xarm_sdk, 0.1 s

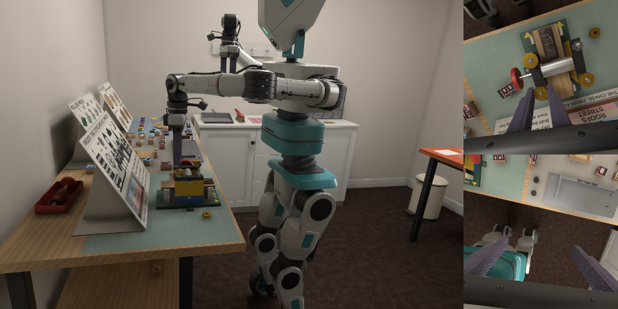R 262 -217 1196, 0 0 -100, 0 -100 0, 128. L 522 109 970, 0 0 -100, 22 98 0, 25. Base. Camera 655 1122 1327, -29 -91 -31, -96 29 5
right.set_servo_cartesian([261.9, -216.5, 1195.9, -179.9, 0.0, -0.1])
right.set_gripper_position(850)
left.set_servo_cartesian([522.5, 108.8, 970.3, -179.8, 0.1, 167.2])
left.set_gripper_position(166)
base.move(0.0, 0.0, 0.0)

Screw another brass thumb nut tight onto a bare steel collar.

right.set_servo_cartesian([261.7, -216.1, 1196.4, -179.9, 0.0, -0.1])
left.set_servo_cartesian([521.6, 110.0, 970.5, -180.3, 0.0, 149.7])
left.set_gripper_position(265)
